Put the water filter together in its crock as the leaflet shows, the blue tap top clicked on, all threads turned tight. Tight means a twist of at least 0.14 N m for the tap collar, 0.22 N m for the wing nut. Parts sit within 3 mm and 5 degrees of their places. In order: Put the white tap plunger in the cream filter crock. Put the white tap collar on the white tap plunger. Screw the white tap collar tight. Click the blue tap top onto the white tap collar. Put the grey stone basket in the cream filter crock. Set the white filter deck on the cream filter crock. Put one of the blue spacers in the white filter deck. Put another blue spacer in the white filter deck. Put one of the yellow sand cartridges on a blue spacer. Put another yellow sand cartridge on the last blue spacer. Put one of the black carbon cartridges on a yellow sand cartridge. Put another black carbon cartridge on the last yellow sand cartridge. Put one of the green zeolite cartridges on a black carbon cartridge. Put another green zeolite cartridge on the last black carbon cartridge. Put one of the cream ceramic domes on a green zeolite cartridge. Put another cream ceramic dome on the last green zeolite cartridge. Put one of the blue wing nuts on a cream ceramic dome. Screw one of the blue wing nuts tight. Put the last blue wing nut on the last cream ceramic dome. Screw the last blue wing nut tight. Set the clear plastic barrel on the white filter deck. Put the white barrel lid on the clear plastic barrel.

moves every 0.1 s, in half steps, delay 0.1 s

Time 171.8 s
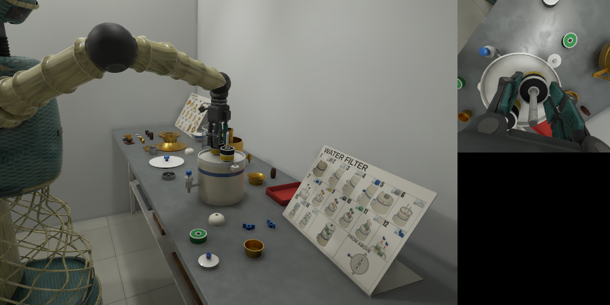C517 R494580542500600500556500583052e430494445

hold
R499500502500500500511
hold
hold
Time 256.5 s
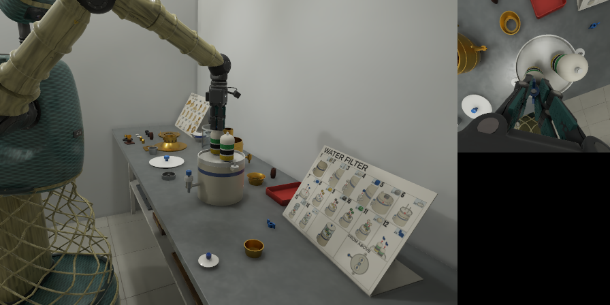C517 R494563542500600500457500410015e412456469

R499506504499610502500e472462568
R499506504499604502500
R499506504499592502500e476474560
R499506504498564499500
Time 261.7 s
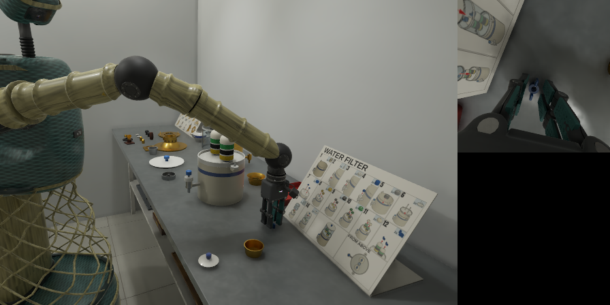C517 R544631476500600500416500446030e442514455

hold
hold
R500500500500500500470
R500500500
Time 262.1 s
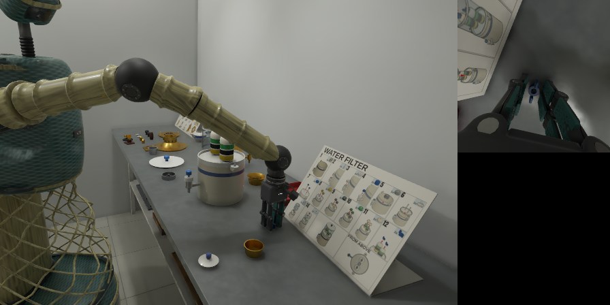C517 R544631476500600500416500446029e442514455

hold
hold
hold
hold
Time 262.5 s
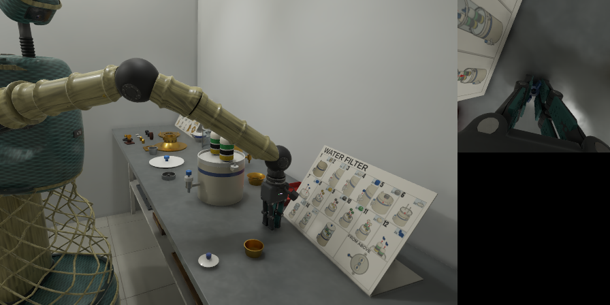C517 R544631476500600500416500446016e442514455

R499474502
R499446502500498500500
R496416505498490499500
R491402511500478500500e476442488
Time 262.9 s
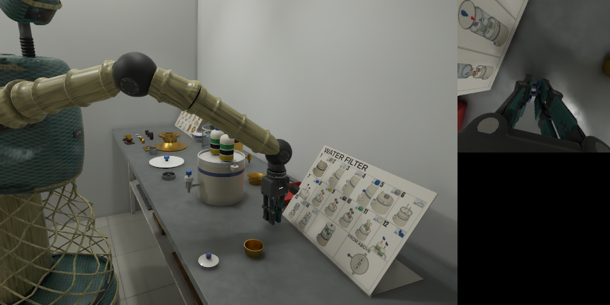C517 R544622476500600500417500444016e440507455

R488398514500468500500e476444485
R486408517499464502500e476450488
R482412522499462502500e475450489
R478412526499462502500e475450489
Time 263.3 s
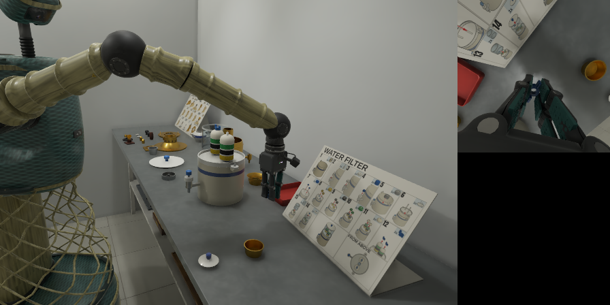C517 R541601480501600499435500424015e434495452

R474414531502462501500
R472418534502462501500
R468422538500462500500
R465422541499462502500
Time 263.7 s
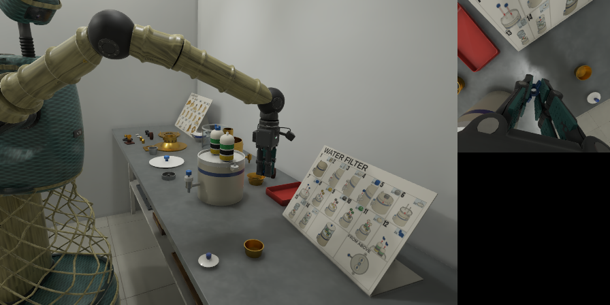C517 R535583487501600500459500409015e428484450

R462424546500462503500e474462494
R460430548502462501500e475466492
R459434549500460500500e473464495
R456438552500460500500
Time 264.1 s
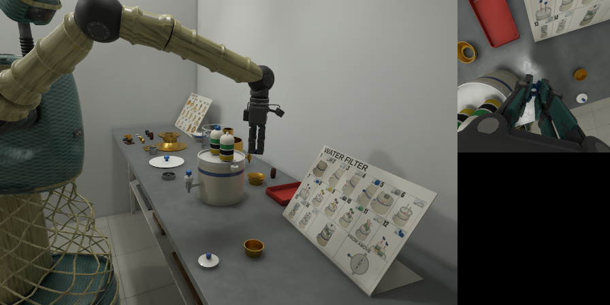C517 R527568497501600500487500401015e422475449

R453440557499462502500
R450446560500462503500
R447454560502462501500
R446460562500462500500e482476500
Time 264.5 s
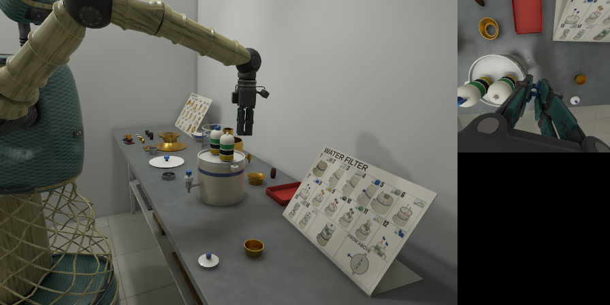C517 R516556510500600500516500401015e416467450

R443474565500464500500e487482503
R446492565502470501500e492486506
R463514547500480503500e499496507
R478528526e506506505
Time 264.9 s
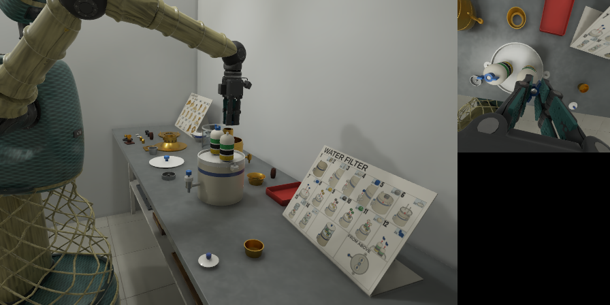C517 R505555523500600499538499408015e414464451

R492522509502498501500
hold
hold
R499500502
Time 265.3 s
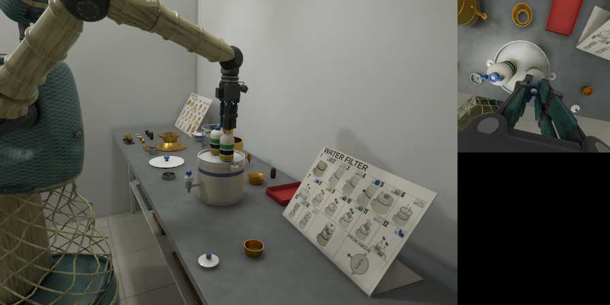C517 R504556524500600500538500408015e415465451

hold
hold
R500500500
hold
hold
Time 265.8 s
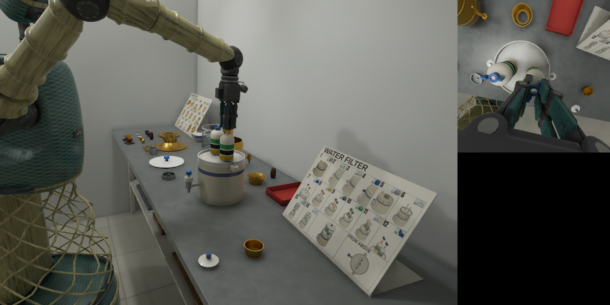C517 R504557524500600500538500408015e415465451

R500508500
R498514499
R498516499
R500516500
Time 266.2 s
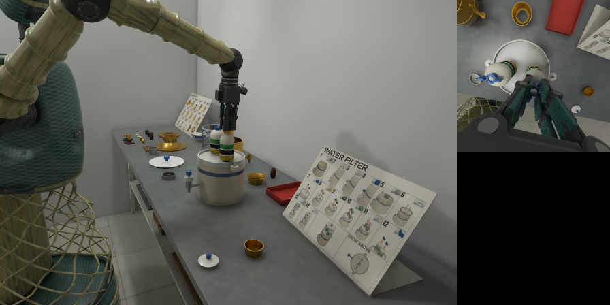C517 R504559523500600500538500408015e415466451

R499514502
R499512502
R500508500
R500504500
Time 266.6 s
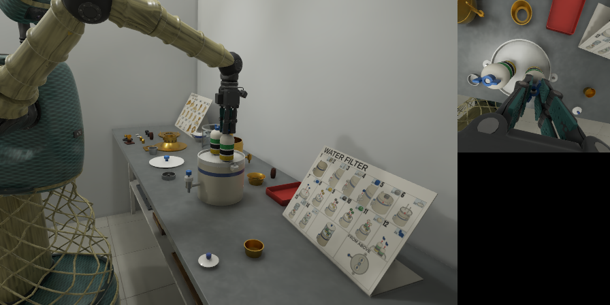C517 R504562524500600500538500408016e416466451

hold
hold
R500504500500514500500
R500504500500532500500
R500504500500560500500e491480524
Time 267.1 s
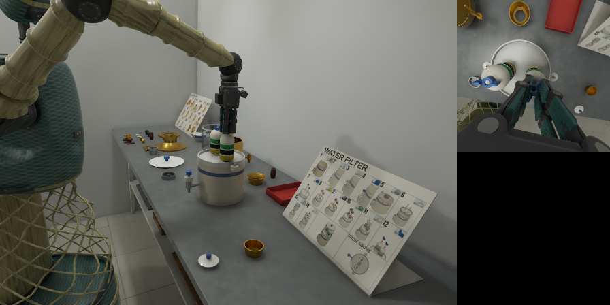C517 R504562524500600500528500404015e415465452

R500504500500582500500
R500504500500592500500e485468543
R499506502499596502500
R499506502499598502500e484468554
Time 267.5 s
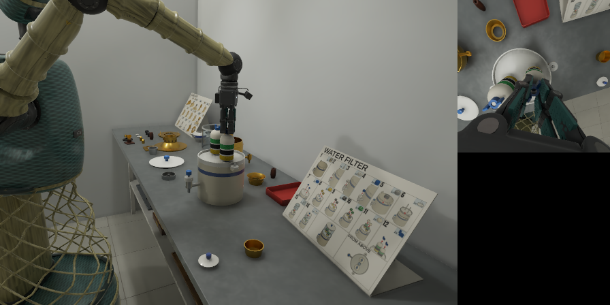C517 R504562523500600500464500407015e412458461

R499506502499596502500
R499506502499598502500e484472560
R499506502499598502500
R499506502499596502500e483476564
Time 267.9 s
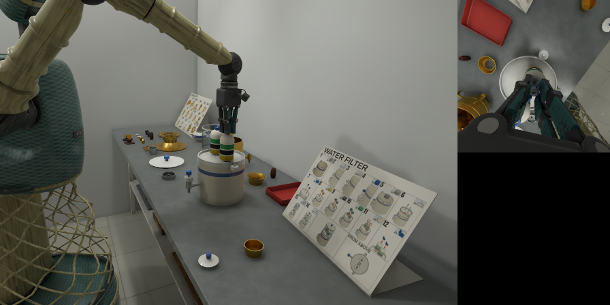C517 R504561523500600500407500462015e408452473

R499506502499596502500
R500506503499596502500e485482568
R500508503499594502500
R500508503499586502500
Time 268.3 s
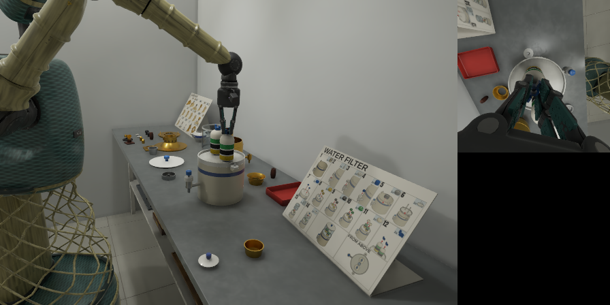C517 R504561523500600500403500523015e404447487

R500508503499570502500e491494555
R499508502499544502500e494498532
hold
hold
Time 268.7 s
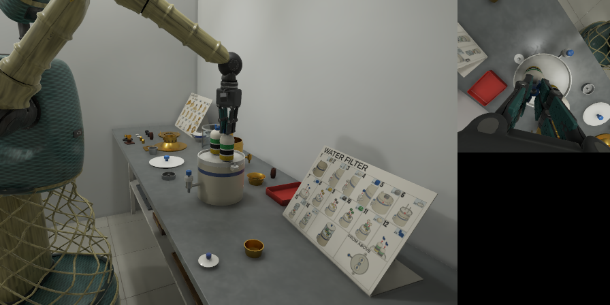C517 R504561523500600500416500554015e402446494

hold
R500508503500500500535
hold
hold
R500500500
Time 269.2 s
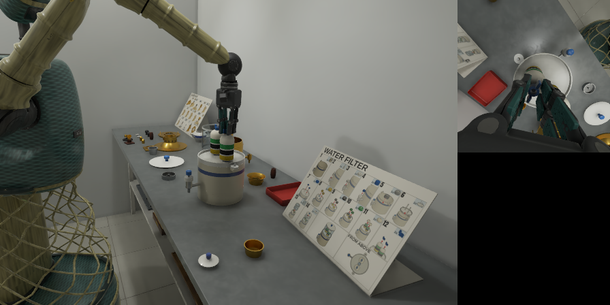C517 R504562524500600500416500554044e403447494

hold
hold
R500500500500492500500
R499500502500476500500
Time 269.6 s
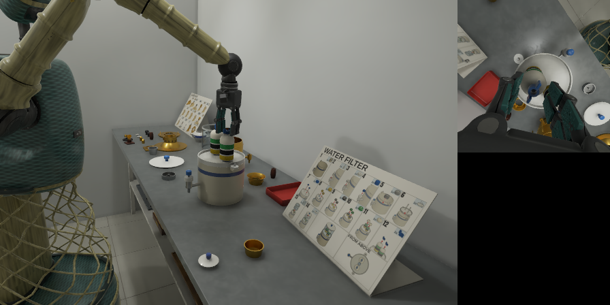C517 R504562523500600500416500554051e403446494

R499498502500448500500
R500498500500416500500e516512438
R501498498500398500500
R501498498500392500500e521522421
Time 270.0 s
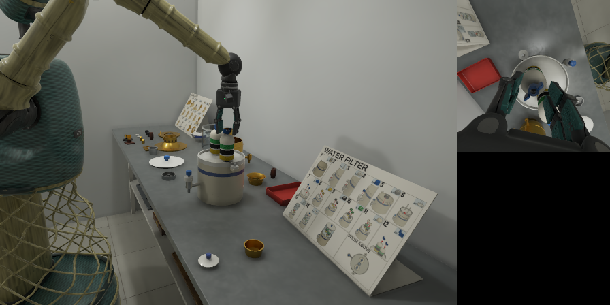C517 R504562524500600500400500509051e405449483

R500498500500390500500
R500500500500392500500e522530427
R500500500500392500500
R500500500500390500500e521538431
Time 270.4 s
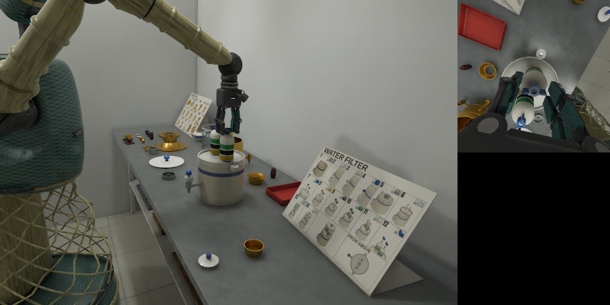C517 R504562524500600499426500433051e410455467

R500500500500390500500
R500500500502392501500
R500498500502392501500e520542444
R500498500500392500500
